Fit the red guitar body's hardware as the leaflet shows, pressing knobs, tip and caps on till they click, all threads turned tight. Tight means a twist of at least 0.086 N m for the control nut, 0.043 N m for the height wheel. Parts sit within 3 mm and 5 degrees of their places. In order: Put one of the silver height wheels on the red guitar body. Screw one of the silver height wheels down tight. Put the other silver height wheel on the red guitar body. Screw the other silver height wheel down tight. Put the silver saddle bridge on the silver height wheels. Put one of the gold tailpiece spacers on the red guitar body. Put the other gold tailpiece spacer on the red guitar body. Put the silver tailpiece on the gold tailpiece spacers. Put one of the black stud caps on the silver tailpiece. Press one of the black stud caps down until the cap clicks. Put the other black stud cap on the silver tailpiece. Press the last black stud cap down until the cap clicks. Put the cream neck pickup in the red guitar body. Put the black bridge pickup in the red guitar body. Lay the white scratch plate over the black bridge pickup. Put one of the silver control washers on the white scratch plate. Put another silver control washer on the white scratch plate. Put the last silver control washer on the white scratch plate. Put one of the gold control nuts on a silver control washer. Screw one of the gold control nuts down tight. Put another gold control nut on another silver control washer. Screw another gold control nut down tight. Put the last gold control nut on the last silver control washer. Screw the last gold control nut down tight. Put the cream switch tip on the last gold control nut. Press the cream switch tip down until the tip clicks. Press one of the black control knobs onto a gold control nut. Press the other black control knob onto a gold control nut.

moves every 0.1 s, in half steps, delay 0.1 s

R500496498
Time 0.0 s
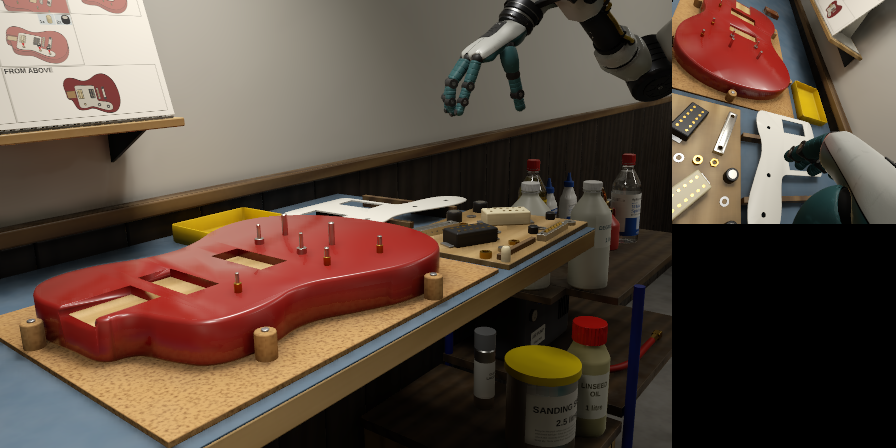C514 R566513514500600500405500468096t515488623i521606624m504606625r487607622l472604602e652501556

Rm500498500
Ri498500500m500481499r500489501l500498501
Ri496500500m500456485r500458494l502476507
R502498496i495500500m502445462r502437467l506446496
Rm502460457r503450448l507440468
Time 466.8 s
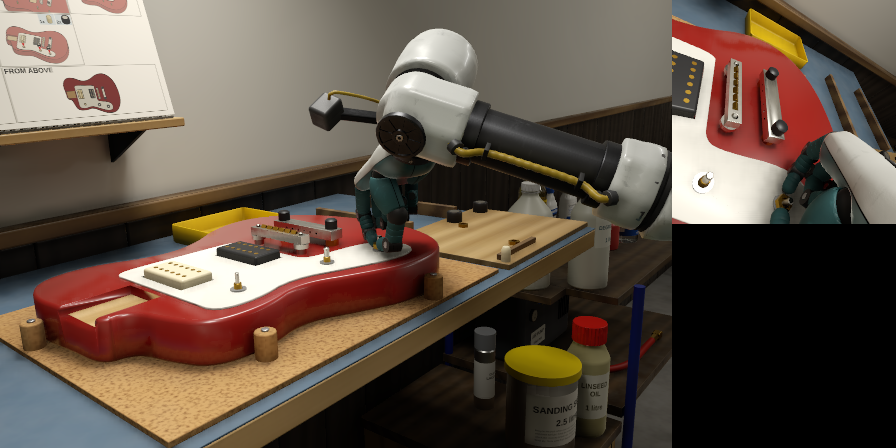C514 R514548425500600500469500595008t517531606i520563608m506545570r490542562l478541556e591523367

Rt491503500i507495500
Rt497504500i503495499
Rt502506499i498493498
Rt505508498i495492497
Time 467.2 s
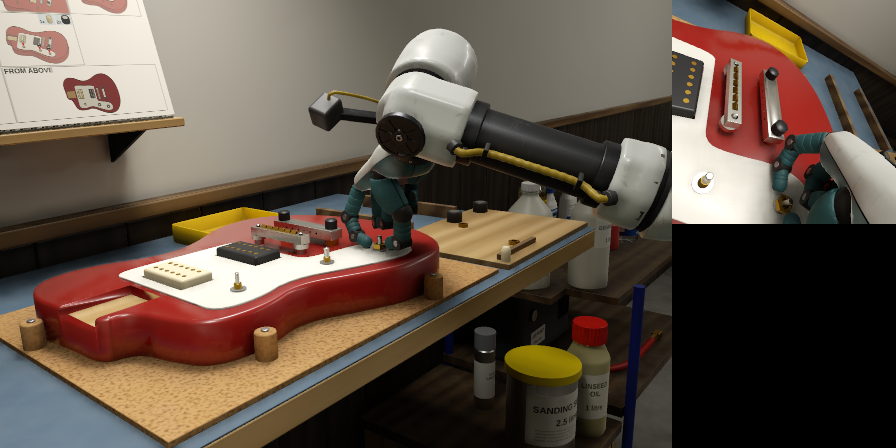C514 R514548425500600500469500595002t507535606i528557608m506545570r490542562l478541556e591523367

Rt506506499i496494498
hold
Rt506504498i497496498
Ri496496497
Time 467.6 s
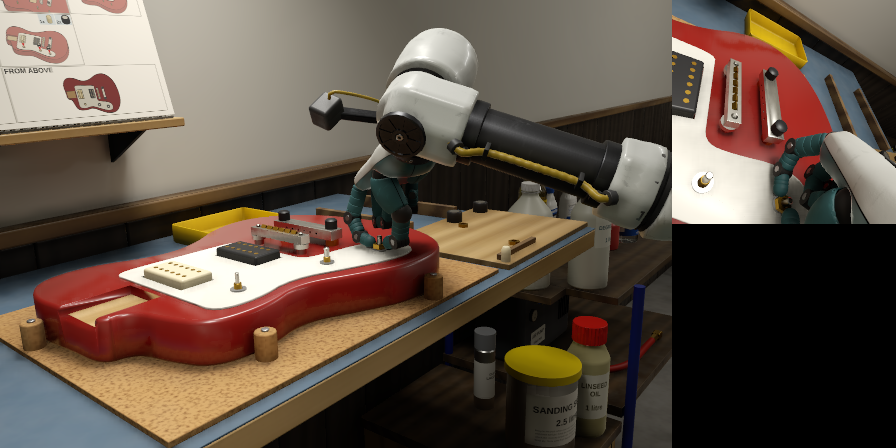C514 R514547425500600500469500595000t510536607i526555608m506545570r490542562l478541556e591523367

Rt506504497
Rt507505497i496496497
Rt507505497i496496497
Rt506505497
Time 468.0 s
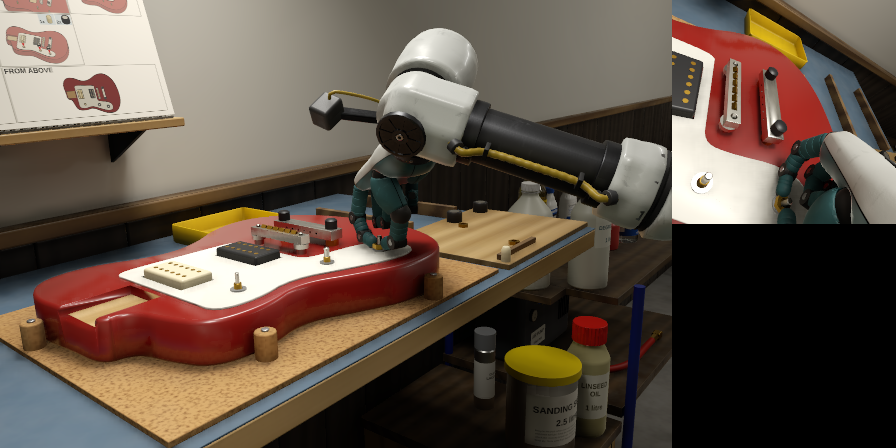C514 R514548425500600500469500595001t513535607i522557608m506545570r490542562l478541556e591523367

Rt505506497
Rt502499500i499501500
Rt502498499i500504500
Rt501497500i499505500
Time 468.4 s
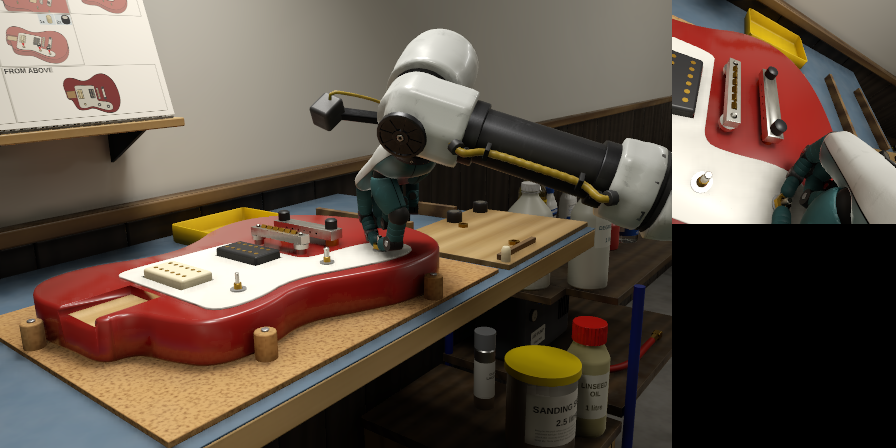C514 R515548425500600500469500595004t518533607i518559609m506545570r490542562l478541556e591523367

Rt499498500i502503500
R500498498t494500500i506501500
Rt490501500i509498500
Rt489502500i508496500
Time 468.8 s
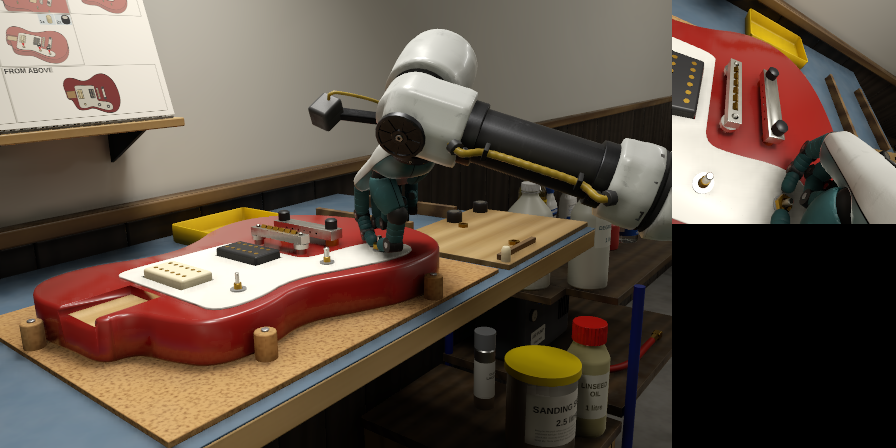C514 R514548425500600500469500595007t515532606i522562609m506545570r490542562l478541556e591523367

Rt494503500i504495500
Rt500505499i499494498
Rt505508498i496493497
Rt506508498i496493497
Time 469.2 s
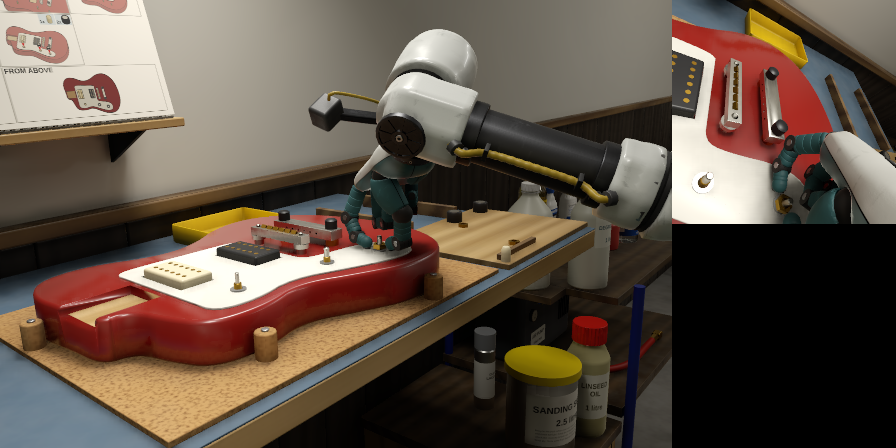C514 R514548425500600500469500595000t508535606i527556608m506545570r490542562l478541556e591523367

Rt506505499i497495499
Ri497496498
Rt506504498
Rt506504497i496496497
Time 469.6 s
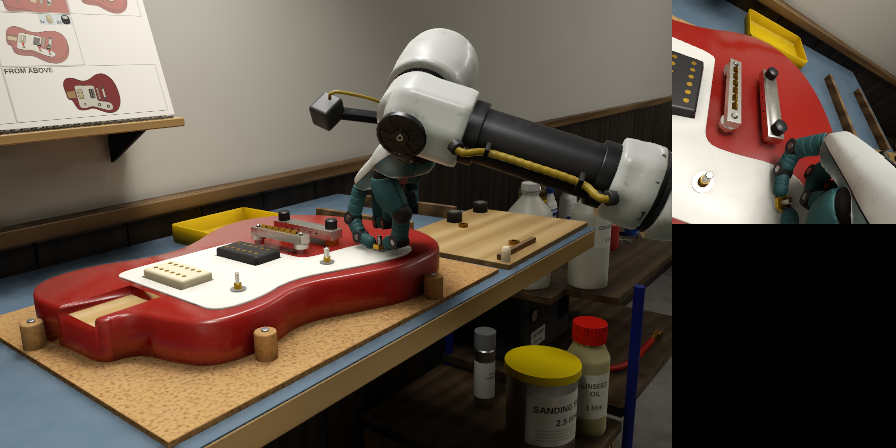C514 R514548425500600500469500595000t511536607i525555608m506545570r490542562l478541556e591523367

Rt506504497i496496497
Rt507505497i496496497
Ri497496497
Rt505505497i498495498
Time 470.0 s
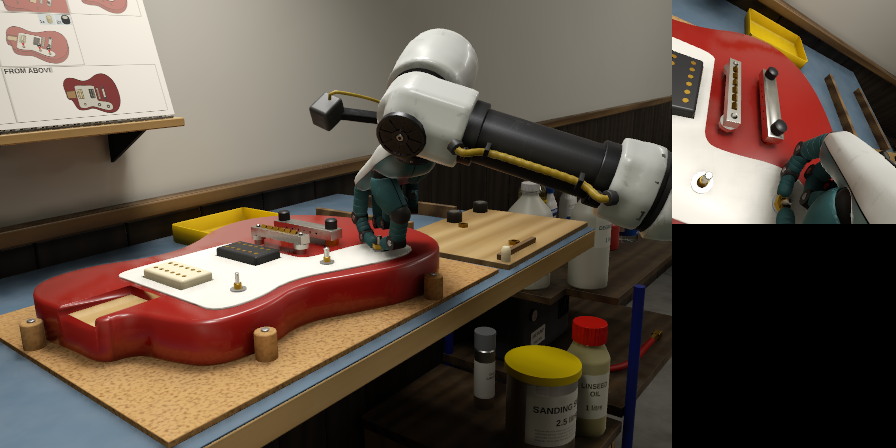C514 R515548425500600500469500595002t515534607i520557608m506545570r490542562l478541556e591523367

Rt504506497
Rt502499500i499502500
Rt502497500i500505500
Rt500497500
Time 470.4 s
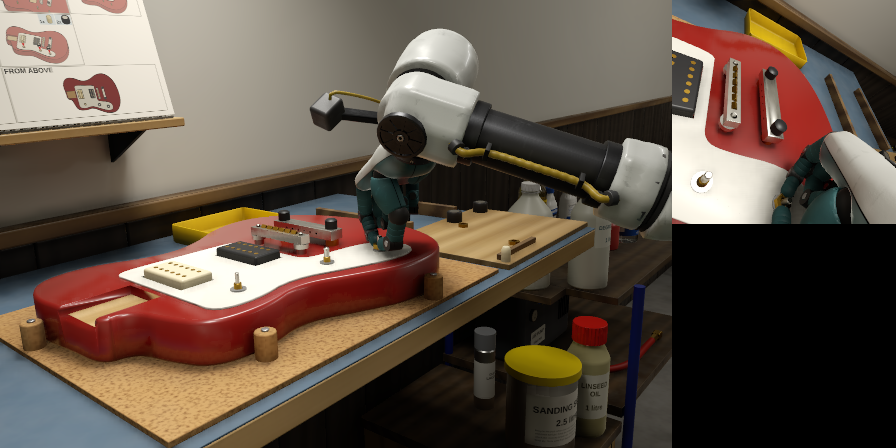C514 R515548425500600500469500595004t518533606i518559609m506545570r490542562l478541556e591523367

Rt496498500i504502500
Rt491501500i508499500
Rt489502500i509497500
Rt492503500i506496500
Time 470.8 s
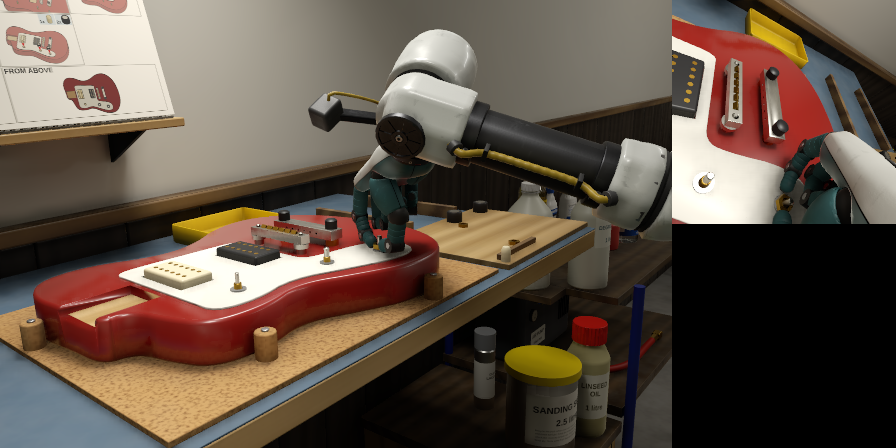C514 R514548425500600500469500595007t512532606i524562609m506545570r490542562l478541556e591523367

Rt498504499i501495499
Rt503507499i497493498
Rt506508498i496492497
Rt506505499
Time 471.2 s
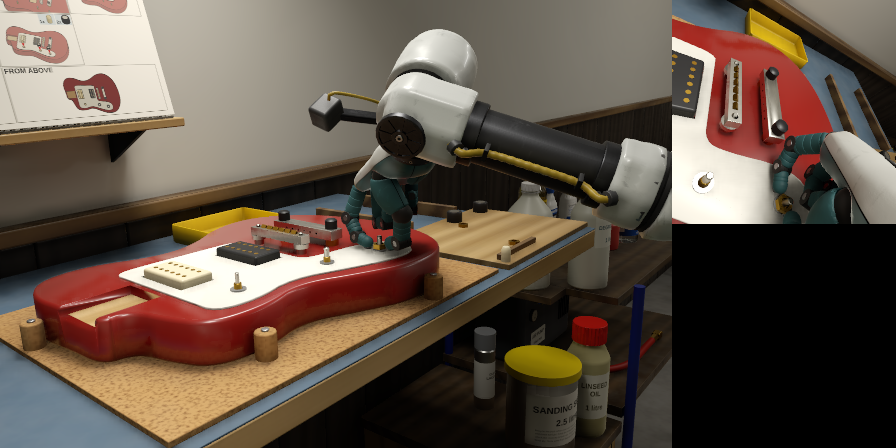C514 R514548425500600500469500595000t508536606i527556608m506545570r490542562l478541556e591523367

Ri497496498
Rt505504498i496496498
Rt506504498i496496498
Rt506504497i496496497
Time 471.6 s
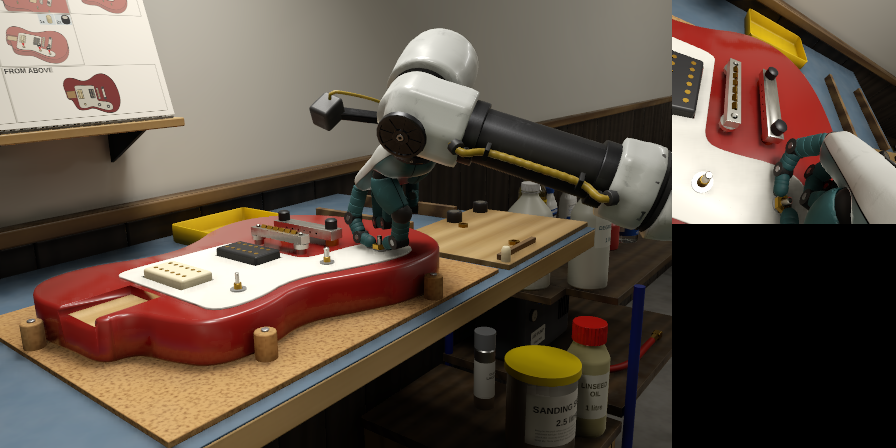C514 R514548425500600500469500595000t511536607i524556608m506545570r490542562l478541556e591523367

Rt507504497i496496497
Rt507505497
hold
Rt504506497i499495498
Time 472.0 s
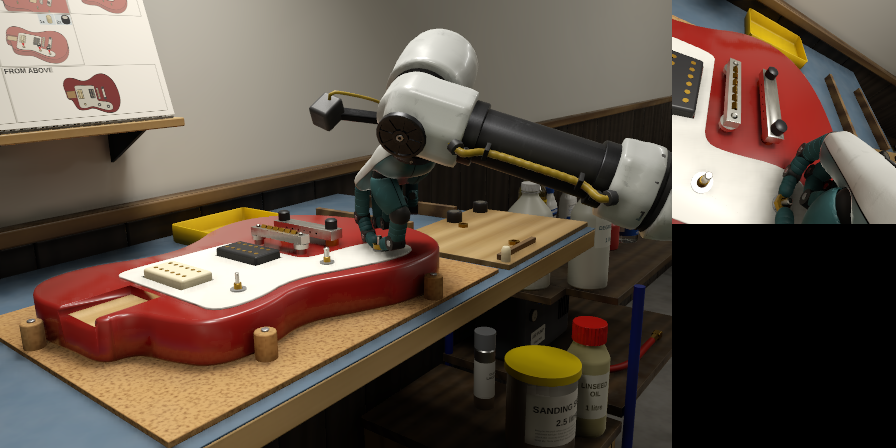C514 R515548425500600500469500595002t516534607i519557608m506545570r490542562l478541556e591523367

Rt502499500i499502500
Rt502498499i499505500
Rt501497499
Rt498498500i502503500
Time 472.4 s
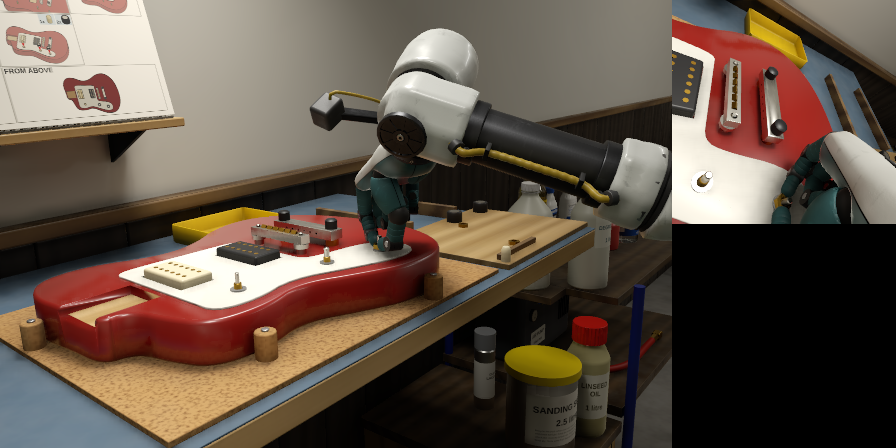C514 R514548425500600500469500595005t518533606i518561609m506545570r490542562l478541556e591523367

Rt493500500i506500500
Rt490502501i510497500
Rt490502500i508496500
Rt496503500i504495499
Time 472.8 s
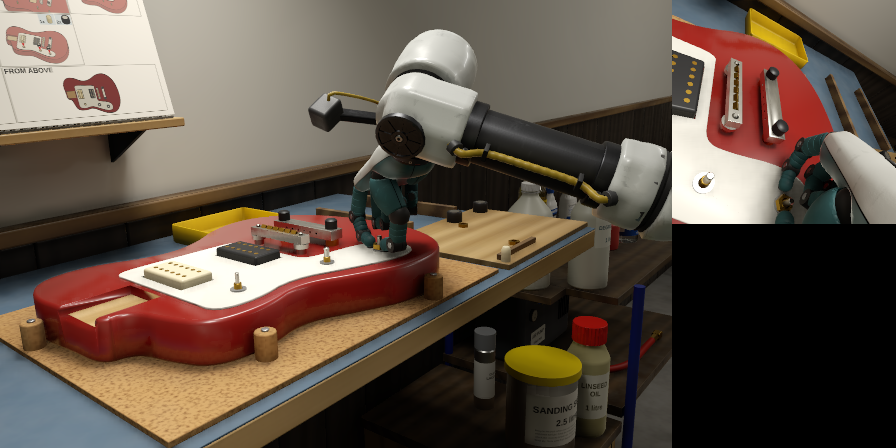C514 R514548425500600500469500595006t510532606i526561609m506545570r490542562l478541556e591523367

Rt501506499i498494498
Rt505508498i495492497
Rt506506499
hold
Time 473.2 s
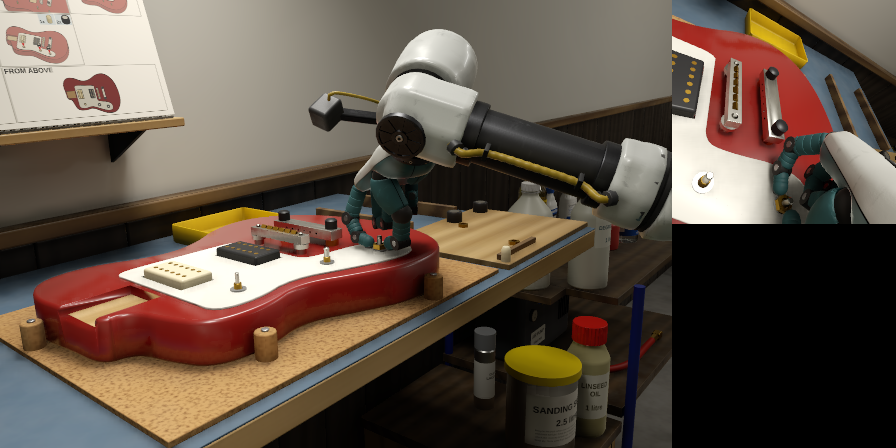C514 R514548425500600500469500595000t509536606i526555608m506545570r490542562l478541556e591523367

Rt505504498i497496498
Rt506504498
Rt506504497i496496497
Rt506504497i496496497
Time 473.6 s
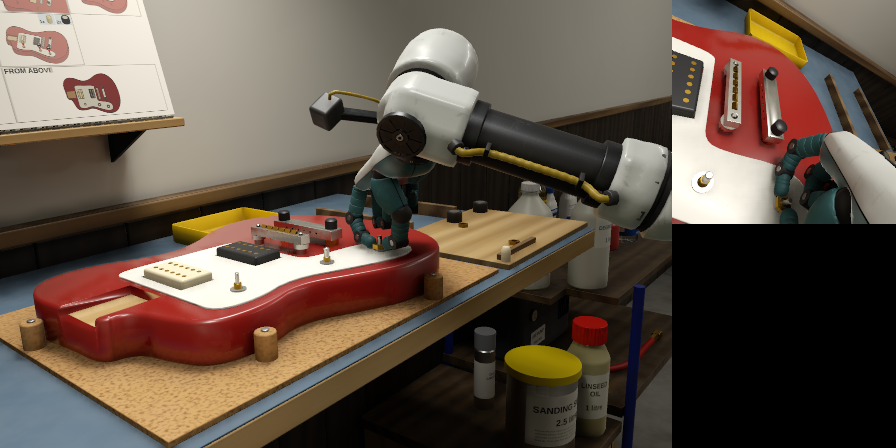C514 R514548425500600500469500595000t512535607i524556608m506545570r490542562l478541556e591523367

Rt506505497i496496497
Rt506505497
Ri499495498
Rt503499500i499501500
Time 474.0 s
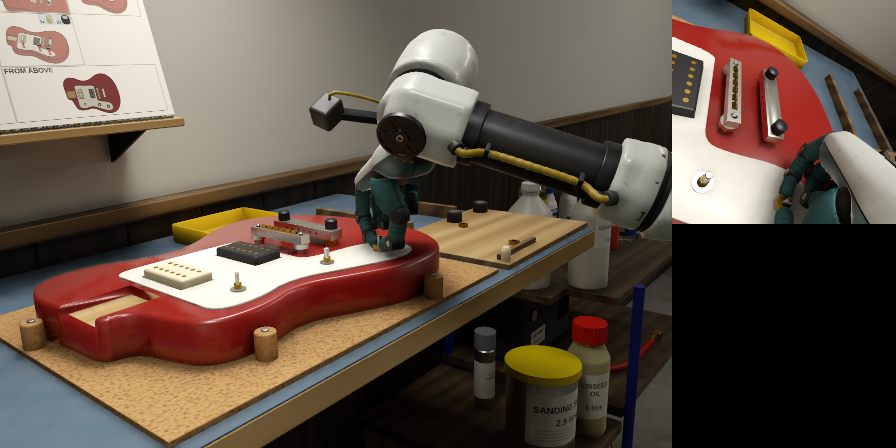C514 R515548425500600500469500595002t516534606i519558608m506545570r490542562l478541556e591523367

Rt502498499i499503500
Rt502497499i499505500
Rt499498500i500504500
Rt495499500i505502500
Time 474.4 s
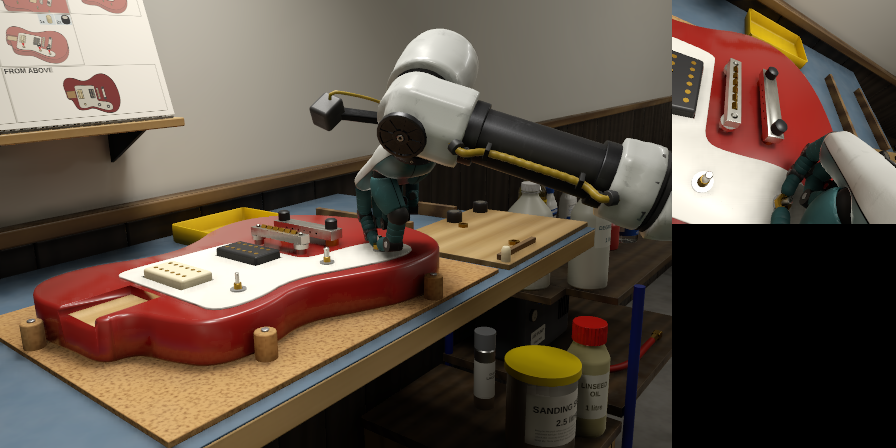C514 R514548425500600500469500595007t519532606i518562609m506545570r490542562l478541556e591523367

Rt491501500i509498499
Rt490502500i510496500
Rt493503500i505495499
Rt499505500i500494499
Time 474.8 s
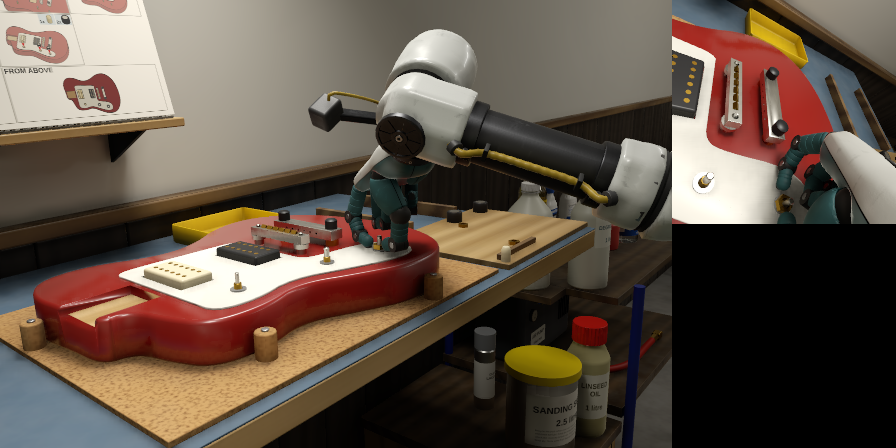C514 R514548425500600500469500595005t509532606i528560608m506545570r490542562l478541556e591523367

Rt504507499i496493498
Rt505508498i495493498
Rt505505498
Rt505505498
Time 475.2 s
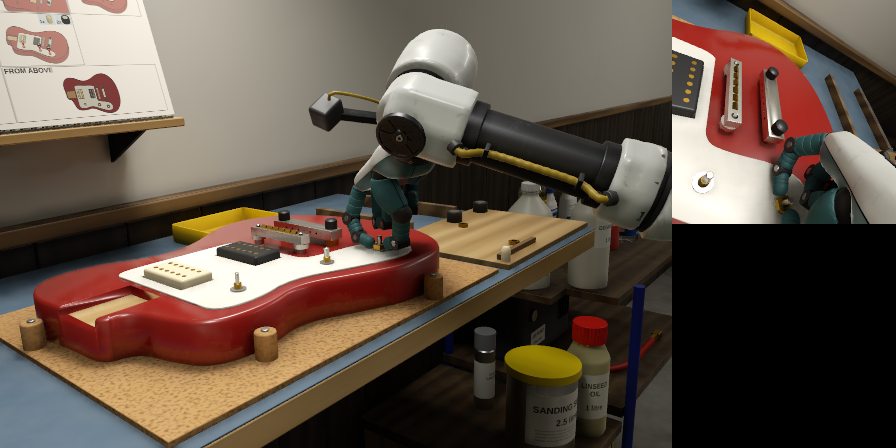C514 R514548425500600500469500595000t509536606i526555608m506545570r490542562l478541556e591523367

Rt506504498i497496498
Rt506504498i496496498
Rt506505497i496496497
Rt506505497
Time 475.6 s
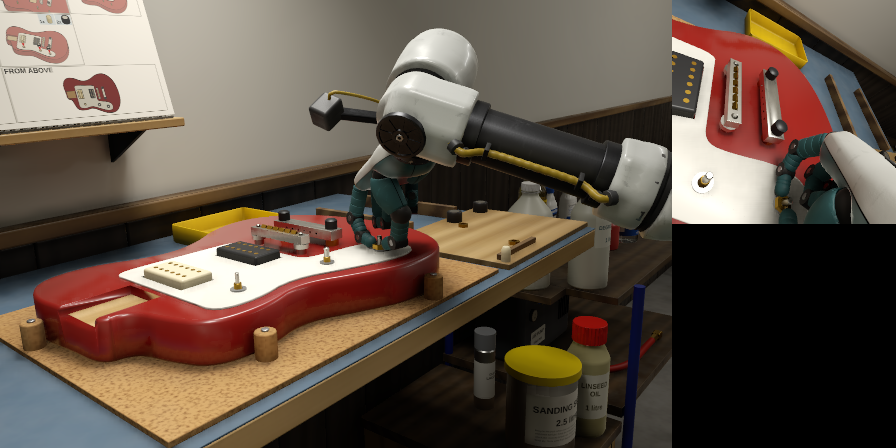C514 R514548425500600500469500595001t512535607i523556609m506545570r490542562l478541556e591523367

Rt506506497i497496497
Rt506506497
hold
Rt502499499i500502500
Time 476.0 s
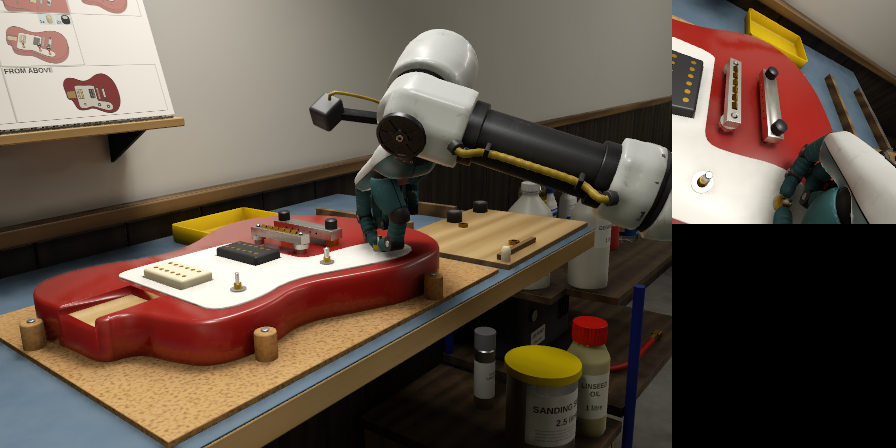C514 R514548425500600500469500595002t517534607i518558608m506545570r490542562l478541556e591523367

Rt501498499i499505500
Rt501497500
Rt497498500i503503500
Rt492500500i507500500
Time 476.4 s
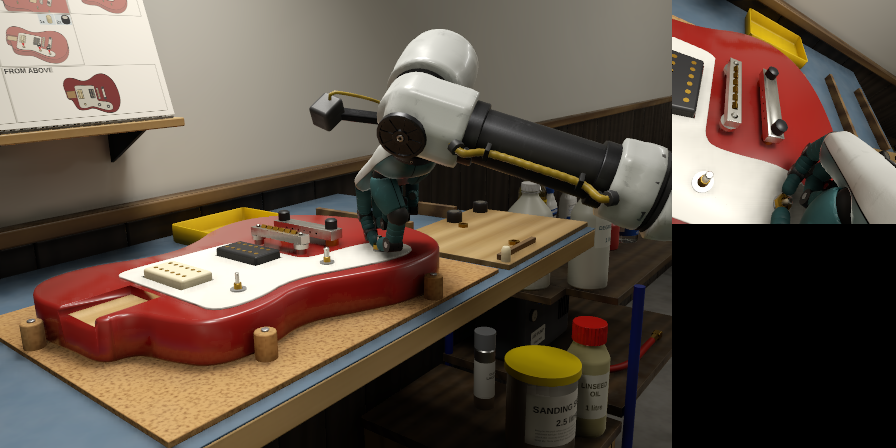C514 R514548425500600500469500595007t519531606i518562608m506545570r490542562l478541556e591523367

Rt489502500i510497500
Rt491503500i507495499
Rt497504500i503495499
Rt502506499i498493498
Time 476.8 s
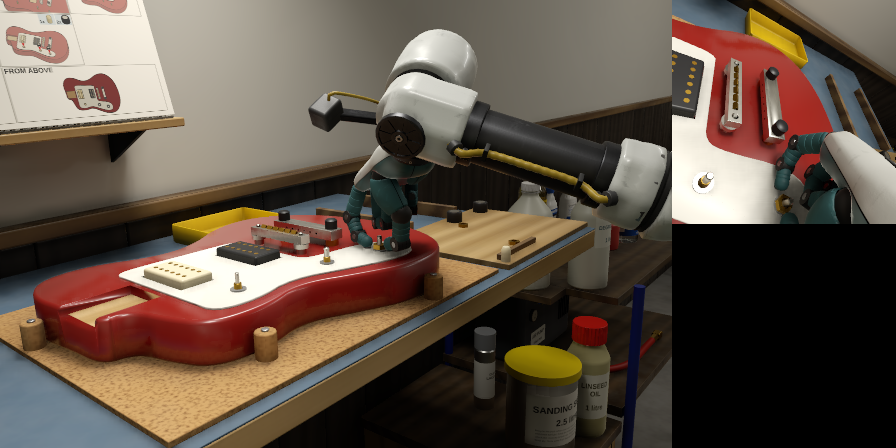C514 R514548425500600500469500595004t507533606i528559608m506545570r490542562l478541556e591523367

Rt505508498i495492498
Rt506506499
hold
Rt506504498i497496498
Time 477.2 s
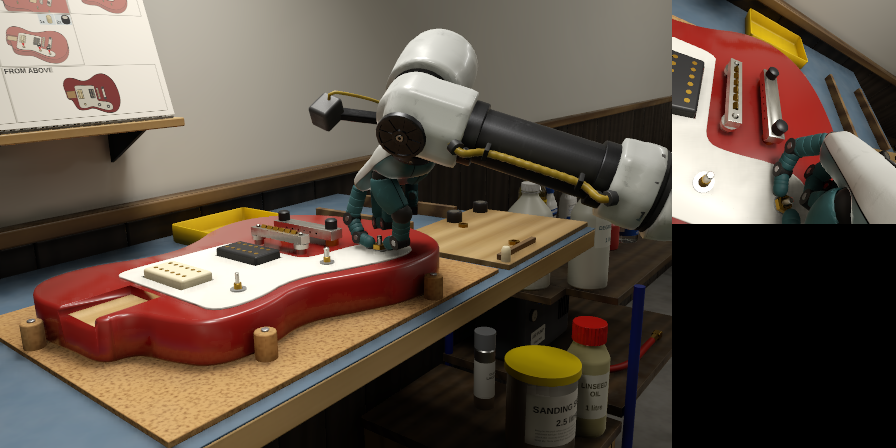C514 R514548425500600500469500595000t509536607i526555609m506545570r490542562l478541556e591523367

Rt506504497i496496497
Rt506504497i496496497
Rt506505497i496496497
Rt506505497
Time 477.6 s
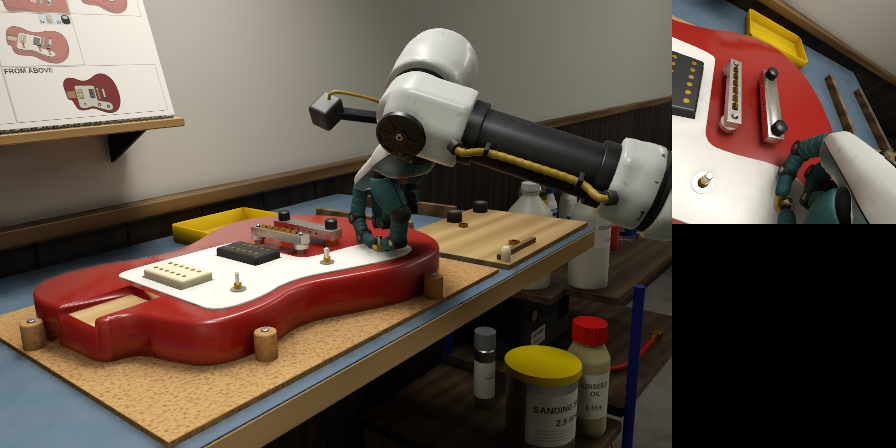C514 R514548425500600500469500595001t513534607i522557609m506545570r490542562l478541556e591523367

Rt506506497i498496497
hold
Rt502499500i499501500
Rt502498499i499504500
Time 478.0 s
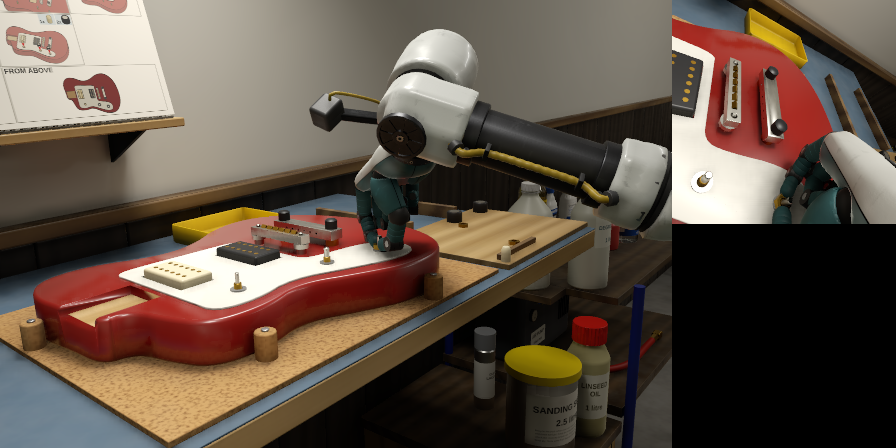C514 R515548425500600500469500595002t518534606i519558608m506545570r490542562l478541556e591523367

Rt501497500i499505500
Rt498498500i501503500
Rt494500500i506501500
Rt490501500i509498500
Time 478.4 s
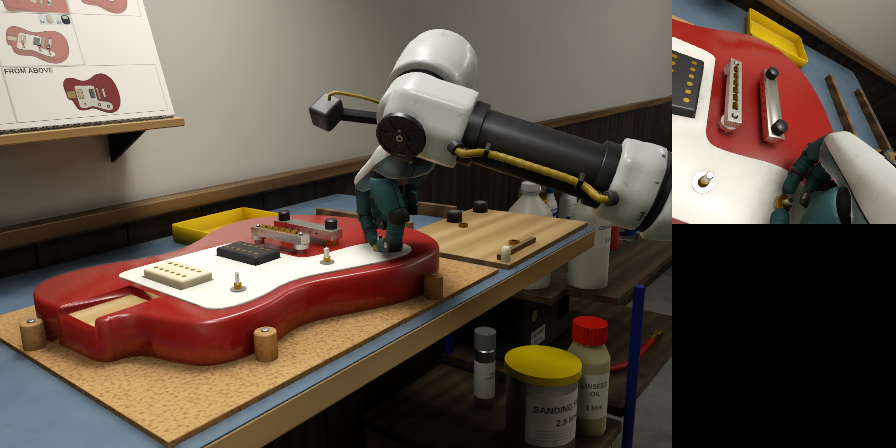C514 R514548425500600500469500595008t517531606i519562609m506545570r490542562l478541556e591523367

Rt490502500i509496500
Rt494503500i504495500
Rt500505499i499494498
Rt505508498i496493497
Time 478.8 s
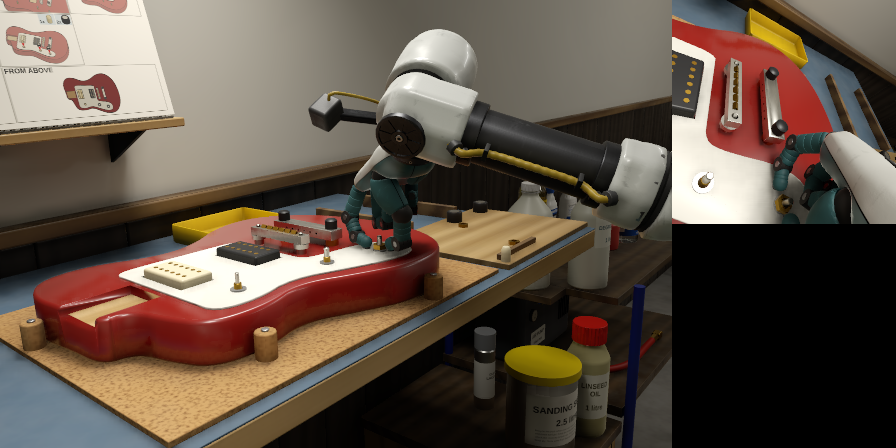C514 R514548425500600500469500595004t507533606i528559609m506545570r490542562l478541556e591523367

Rt506508498i496493497
Rt506505498i497495498
Ri497496498
Rt506504498i496496498
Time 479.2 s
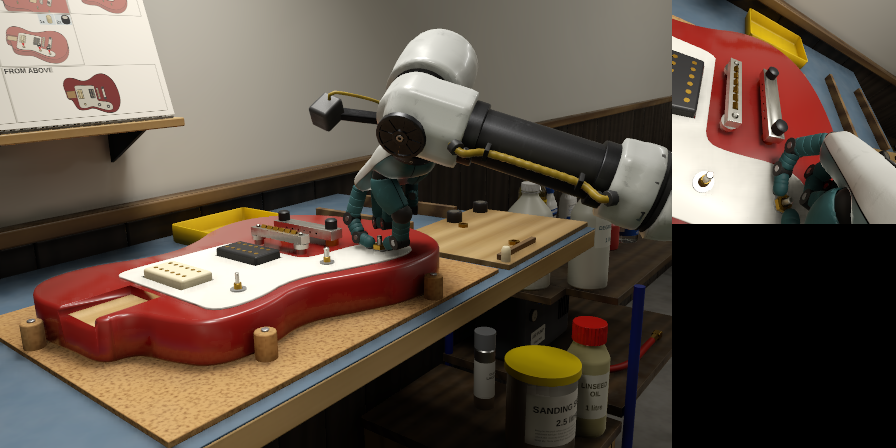C514 R514548425500600500469500595000t510536606i526555608m506545570r490542562l478541556e591523367

Rt506504498i496496497
Rt506505497i496496497
Rt506505497i496496497
Rt506506497
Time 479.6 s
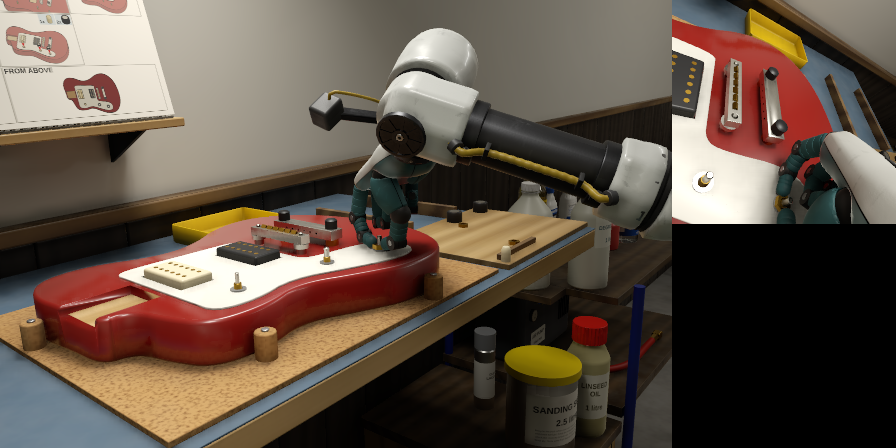C514 R514548425500600500469500595002t514534607i521558609m506545570r490542562l478541556e591523367

hold
Rt504506497
Rt501499500i499502500
Rt502497500i499505500
